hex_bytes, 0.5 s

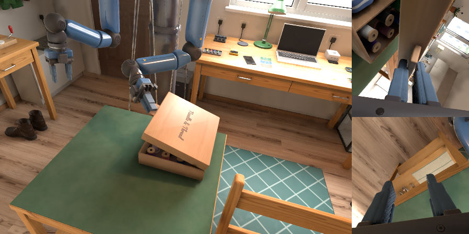R -455 513 877, -5 99 -16, 71 15 69, 50. L -53 522 700, 47 33 -81, 42 -90 -12, 13. Base. Camera 1465, 5 62 79, 100 -8 0

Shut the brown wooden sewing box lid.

80080080080080080077182A5B183A6A080792ADC9800800800
